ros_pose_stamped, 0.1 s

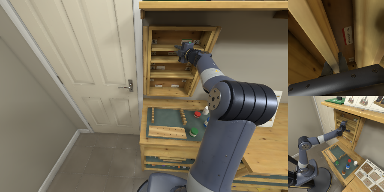R 757 149 1384, 80 60 1, 1 0 -100, 16. Base. Camera 23 176 1563, 73 20 -65, 26 -97 0
pose: {position: {x: 0.7569, y: 0.1493, z: 1.3839}, orientation: {x: -0.630, y: 0.315, z: -0.320, w: 0.633}}
gripper: {position: 0.0158}
base: {forward: 0.0000, left: 0.0000, turn_left: 0.000}

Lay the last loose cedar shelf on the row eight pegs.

pose: {position: {x: 0.7571, y: 0.1498, z: 1.3840}, orientation: {x: -0.630, y: 0.314, z: -0.321, w: 0.633}}
gripper: {position: 0.0000}
